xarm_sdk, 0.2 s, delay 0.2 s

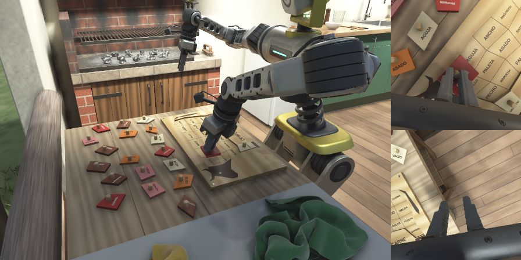R 315 -422 171, 24 -4 -97, -15 -99 0, 25. L 359 73 65, 20 -31 -93, -85 -52 -1, 11. Base. Camera 613 746 498, -26 -84 -47, -95 30 0
right.set_servo_cartesian([315.0, -422.2, 171.0, 179.8, -14.1, -8.3])
right.set_gripper_position(196)
left.set_servo_cartesian([359.4, 72.9, 65.0, -179.6, -21.8, -58.8])
left.set_gripper_position(83)
base.move(0.0, 0.0, 0.0)

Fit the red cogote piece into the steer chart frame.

right.set_servo_cartesian([315.4, -422.4, 170.9, 179.7, -14.1, -8.3])
left.set_servo_cartesian([355.4, 76.2, 46.4, -179.6, -21.8, -59.3])
left.set_gripper_position(58)
